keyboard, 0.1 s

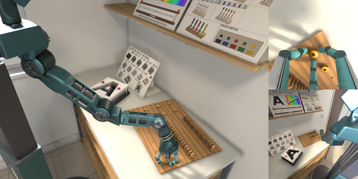R 172 849 625, 0 100 0, -77 0 64, 40, tips 0 -28 152, 24 14 152, -24 14 152. Base. Camera 1713, 0 55 83, 100 -1 0

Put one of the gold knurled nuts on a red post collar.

> x1 thumb 0 2 0 index -2 -1 0 middle 2 -1 -1
